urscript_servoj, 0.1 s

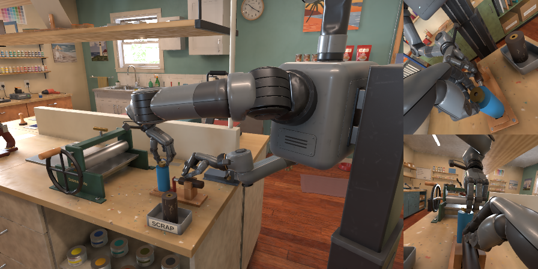R joints 22 24 -74 100 -51 -45 121, 454 154 104, 39 63 -67, 86 1 50, 0, tips 15 40 123, 24 49 124, 6 51 124, -13 42 59. L joints 70 47 -70 69 119 -99 -115, 556 190 139, -1 -1 -100, 87 50 -1, 20, tips 17 -31 124, 26 -71 126, 6 -62 124, -13 -41 66. Torso joints 753. Base. Camera -234 692 529, 71 -64 -29, -67 -74 -1
servoj([0.3834, 0.4111, -1.2941, 1.7378, -0.8890, -0.7875, 2.1058]) # right
rq_move(255) # right
set_thumb([0.015, 0.040, 0.123]) # right
set_index([0.024, 0.049, 0.124]) # right
set_middle([0.006, 0.051, 0.124]) # right
set_ring([-0.013, 0.042, 0.059]) # right
servoj([1.2209, 0.8218, -1.2144, 1.2024, 2.0726, -1.7314, -2.0041]) # left
rq_move(203) # left
set_thumb([0.017, -0.031, 0.124]) # left
set_index([0.026, -0.071, 0.126]) # left
set_middle([0.006, -0.062, 0.124]) # left
set_ring([-0.013, -0.041, 0.066]) # left
set_torso([0.753])
set_base([0.000, 0.000, 0.0000])

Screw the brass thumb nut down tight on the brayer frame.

servoj([0.3889, 0.3983, -1.2954, 1.7041, -0.8770, -0.7802, 2.1095]) # right
set_thumb([0.018, 0.056, 0.117]) # right
set_index([0.024, 0.044, 0.122]) # right
set_middle([0.006, 0.043, 0.121]) # right
set_ring([-0.013, 0.042, 0.058]) # right
servoj([1.2284, 0.8002, -1.2183, 1.1387, 2.0559, -1.7583, -2.0388]) # left
rq_move(188) # left
set_thumb([0.017, -0.018, 0.123]) # left
set_index([0.024, -0.050, 0.116]) # left
set_middle([0.006, -0.075, 0.124]) # left
set_ring([-0.013, -0.041, 0.067]) # left
set_base([0.000, 0.000, -0.0006])
